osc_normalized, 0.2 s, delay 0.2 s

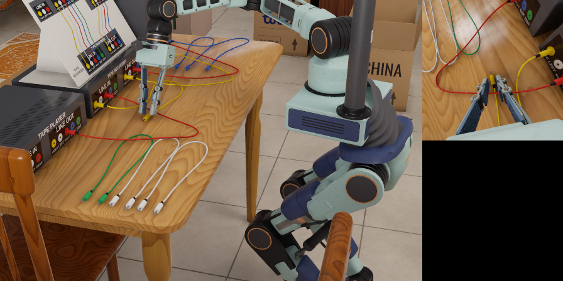R 476 268 793, -5 42 -91, 99 11 -1, 21. Base. Camera -494 1634 1571, 43 -77 -47, -88 -48 -1

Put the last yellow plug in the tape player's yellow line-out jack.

[-0.003, 0.000, -0.013, 0.000, 0.000, 0.000, 0.70, 0.000, 0.000, 0.000]
